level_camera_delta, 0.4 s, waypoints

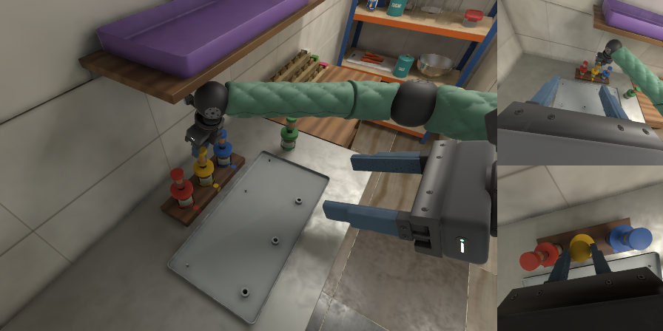R -150 545 584, -29 94 19, 54 0 84, 38. L 116 238 192, -72 47 50, 57 -1 82, 75. Base. Camera 725, -1 73 69, 100 1 0

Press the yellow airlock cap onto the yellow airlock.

R500503500500500500492 L500500500 B500500499
